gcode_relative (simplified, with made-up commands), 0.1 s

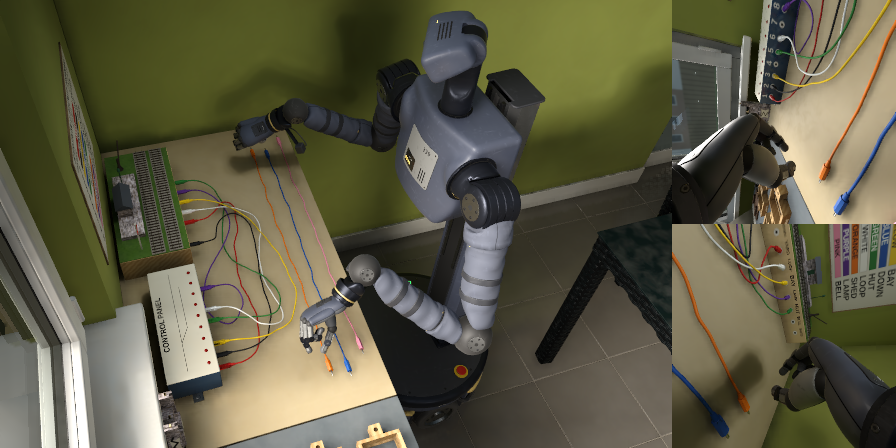R 433 -464 72, 18 -58 -80, 97 21 7, 9, tips 16 30 125, 16 64 126, 6 44 74, -10 40 66, -22 39 59. L 483 258 71, 22 56 -80, -93 36 -1, 7, tips 15 -31 124, 15 -63 125, 7 -43 74, -10 -40 66, -21 -39 59. Base. Camera 798 962 1413, -29 -59 -76, -92 38 5

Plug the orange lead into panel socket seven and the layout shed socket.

T1 G91 G1 X-7.0 Y-4.9 Z-3.0 A0.9 B0.3 C-3.4 S8.4
T2 G91 G1 X-6.5 Y4.3 Z-2.6 A-1.1 B-0.3 C3.2 S7.6
